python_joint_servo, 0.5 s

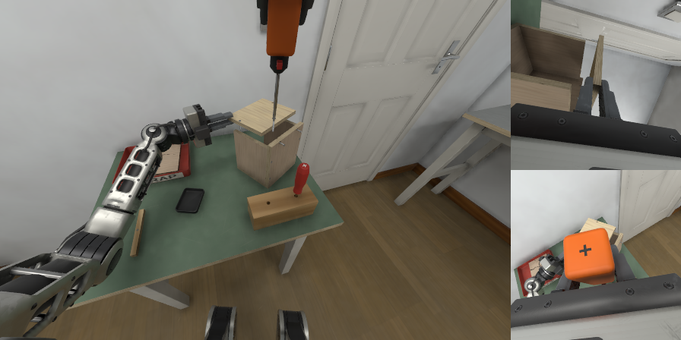R joints 139 18 -95 102 -91 86 85, 450 -19 460, 76 -2 -65, -3 -100 0, 42. L joints 32 21 -13 83 -82 50 27, 600 110 209, 54 -84 0, 0 0 100, 11. Torso joints 362. Base. Head 3 46. Camera 121 4 476, 70 3 -72, 5 -100 0
right.servo_j([2.434, 0.322, -1.659, 1.783, -1.593, 1.507, 1.486])
right.gripper.move(0.042)
left.servo_j([0.550, 0.364, -0.225, 1.450, -1.424, 0.873, 0.466])
left.gripper.move(0.011)
torso.move(0.362)
base.move(0.000, 0.000, 0.000)
head.move(0.049, 0.798)

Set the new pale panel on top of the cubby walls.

right.servo_j([2.435, 0.322, -1.657, 1.783, -1.591, 1.509, 1.486])
right.gripper.move(0.032)
left.servo_j([0.544, 0.361, -0.226, 1.439, -1.419, 0.874, 0.456])
left.gripper.move(0.000)
